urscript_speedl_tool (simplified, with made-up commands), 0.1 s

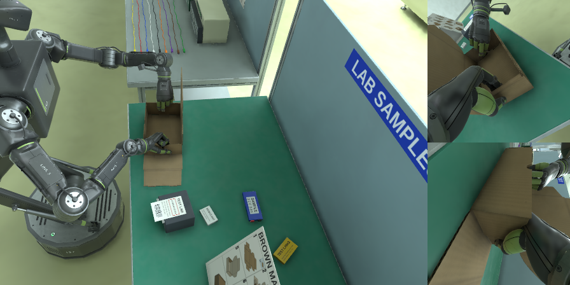R -93 1091 843, 77 64 0, 4 -5 100, 0, tips 9 40 123, 24 49 125, 7 51 124, -10 43 56, -22 42 51. L -146 1065 1078, 0 100 0, -9 0 100, 3, tips 17 -35 122, 24 -53 125, 6 -54 123, -10 -43 56, -22 -42 51. Base. Camera 1117, 7 77 64, 100 -10 0

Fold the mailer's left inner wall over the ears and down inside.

right: speedl(in_tool([0.000, 0.000, 0.000, 0.00, 0.00, 0.00]), a=5)
right: rq_move(255)
right: set_thumb([0.000, 0.000, 0.000])
right: set_index([0.000, 0.000, 0.000])
right: set_middle([0.000, 0.000, 0.000])
right: set_ring([0.000, 0.000, 0.000])
right: set_little([0.000, 0.000, 0.000])
left: speedl(in_tool([-0.002, 0.000, -0.010, 0.60, 0.02, 0.00]), a=5)
left: rq_move(255)
left: set_thumb([0.000, 0.000, 0.000])
left: set_index([0.000, 0.000, 0.000])
left: set_middle([0.000, 0.000, 0.000])
left: set_ring([0.000, 0.000, 0.000])
left: set_little([0.000, 0.000, 0.000])
set_base([0.000, 0.000, 0.00])
